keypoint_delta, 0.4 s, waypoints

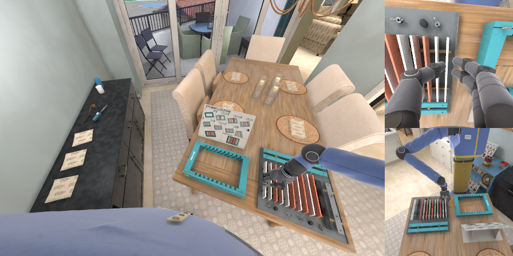R 484 855 272, -4 100 1, -93 -4 37, 13, tips 0 -19 177, 15 17 178, -15 17 178. Base. Camera 976, 0 76 65, 100 1 0

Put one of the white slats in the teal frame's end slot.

R503554505497499505505499501t500500500i500500500m500500500 B500500500
